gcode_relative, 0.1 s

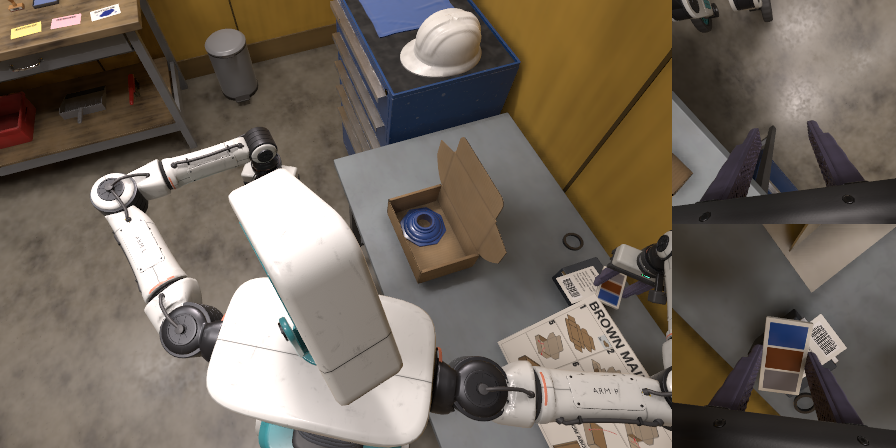R 403 -631 935, 8 -3 -100, 32 95 0, 54. L 451 233 997, 0 0 -100, 0 100 0, 60. Base. Camera -74 -80 1928, 47 15 -87, 20 -98 -6

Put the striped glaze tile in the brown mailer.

T1 G91 G1 X1.2 Y22.3 Z8.1 A0.0 B0.1 C-2.1 S44.4
